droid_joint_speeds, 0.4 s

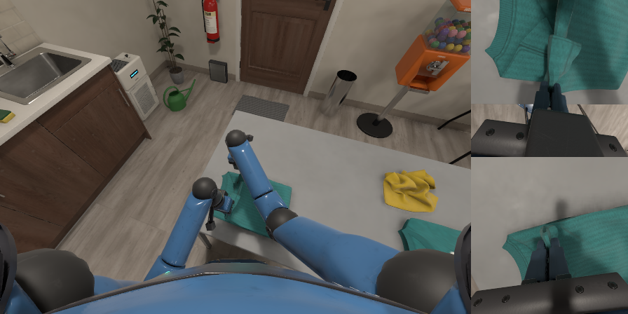R joints -25 24 79 -9 -105 -138, 539 -35 880, 3 -15 -99, -33 -93 13, 8. L joints -25 -9 120 14 -102 10, 349 33 880, 2 -27 -96, -32 -91 25, 7. Torso joints 717. Base. Head 0 56. Camera 101 0 1631, 56 0 -83, 0 -100 0

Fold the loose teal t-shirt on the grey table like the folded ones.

[-0.07, 0.21, -0.51, -0.04, 0.11, 0.08, 0.92, 0.37, 0.03, -0.26, 0.36, 0.03, -0.34, 0.95, 0.000, 0.000, 0.000, 0.000, 0.00, 0.00]
